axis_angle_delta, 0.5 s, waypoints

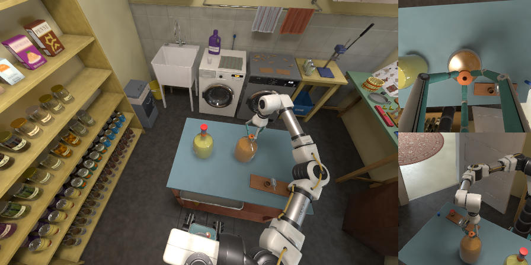R 666 -187 260, 0 0 -100, -49 -87 0, 33, tips 0 -22 199, 20 11 198, -21 12 198. Base. Camera 56 11 1070, 56 14 -82, 24 -97 0

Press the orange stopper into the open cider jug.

position: -0.1 0.0 -1.3; rotation: -0.34 0.93 0.11 0.2; gripper: 1.7; thumb: 0.0 2.8 -1.0; index: -3.4 -1.9 -1.6; middle: 3.5 -2.1 -1.7
base: 0.0 0.0 0.0
